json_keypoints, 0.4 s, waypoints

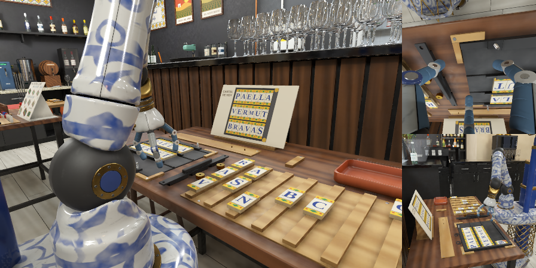R 348 259 44, 20 -5 -98, 58 81 8, 100, tips 0 -58 147, 50 29 146, -50 29 147. Base. Camera -63 -344 291, 68 69 -25, 70 -71 -4
{"arm": {"points": [324.6, 264.7, 161.4, 313.4, 210.8, 39.2, 383.2, 307.4, 48.7], "thumb": [0.0, -58.0, 146.7], "index": [49.9, 28.6, 146.4], "middle": [-50.1, 29.1, 146.6]}, "base": [0.0, 0.0, 0.000]}

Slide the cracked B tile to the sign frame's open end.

{"arm": {"points": [339.4, 394.3, 163.0, 301.0, 343.0, 45.0, 396.2, 416.8, 43.4], "thumb": [0.0, -58.4, 146.9], "index": [50.2, 28.7, 146.3], "middle": [-50.4, 29.3, 146.6]}, "base": [-0.2, 0.0, 0.000]}
